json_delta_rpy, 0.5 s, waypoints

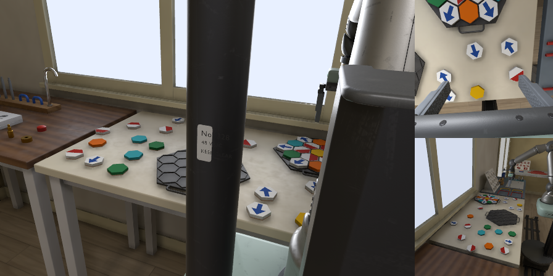R 466 2 1061, 0 0 -100, 0 -100 0, 110. Base. Camera -302 69 1295, 86 33 -39, 37 -93 3

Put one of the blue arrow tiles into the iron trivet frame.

{"arm": {"position": {"x": 7.3, "y": -26.1, "z": -31.8}, "rotation": {"roll": 0.0, "pitch": 0.0, "yaw": 0.5}, "grip": 0.61}}
